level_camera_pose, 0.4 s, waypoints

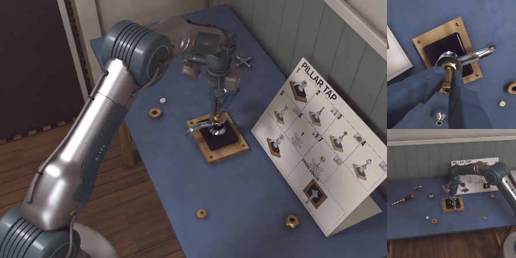R 61 1036 955, 0 100 0, -96 0 29, 12. Base. Camera 2000, -1 77 64, 100 1 0
R515759489500600500404500529012 B500500500

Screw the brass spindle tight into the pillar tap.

R516759489500600500462500593000
